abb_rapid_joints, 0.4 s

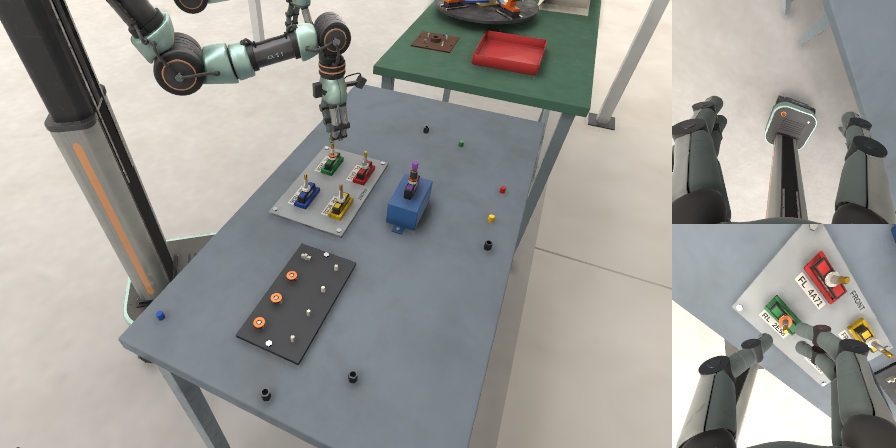R joints 17 -4 84 -4 -101 78, 510 -211 934, 0 0 -100, 22 -98 0, 25, tips 0 -21 146, 12 20 147, -12 20 147. L joints 19 4 93 4 -111 109, 510 259 994, 0 0 -100, 31 -95 0, 126, tips 0 75 145, 12 -74 147, -12 -74 147. Torso joints 885. Base. Camera 330 -1105 1512, 15 70 -70, 98 -21 0
T_ROB_R: MoveAbsJ [17.0,-4.0,84.4,-4.1,-101.4,77.6], vmax, fine, tool0;
T_ROB_R: g_MoveTo 24.6;
T_ROB_R: Set_thumb [0.0,-21.3,145.5];
T_ROB_R: Set_index [11.5,20.4,146.8];
T_ROB_R: Set_middle [-11.5,20.5,146.8];
T_ROB_L: MoveAbsJ [18.7,3.6,93.0,3.6,-111.4,108.5], vmax, fine, tool0;
T_ROB_L: g_MoveTo 126.1;
T_ROB_L: Set_thumb [0.0,75.1,145.5];
T_ROB_L: Set_index [11.5,-74.1,146.5];
T_ROB_L: Set_middle [-11.5,-74.1,146.5];
Set_torso [884.7];
Set_base [0.0,0.0,0.0];

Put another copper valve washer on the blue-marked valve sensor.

T_ROB_R: MoveAbsJ [16.3,-3.5,85.6,-3.5,-101.7,77.5], vmax, fine, tool0;
T_ROB_R: g_MoveTo 24.9;
T_ROB_R: Set_thumb [0.0,-21.6,145.5];
T_ROB_R: Set_index [11.5,19.9,146.7];
T_ROB_R: Set_middle [-11.5,20.3,146.9];
T_ROB_L: MoveAbsJ [18.1,3.0,94.4,2.8,-112.0,108.5], vmax, fine, tool0;
Set_base [-37.3,-43.2,1.5];
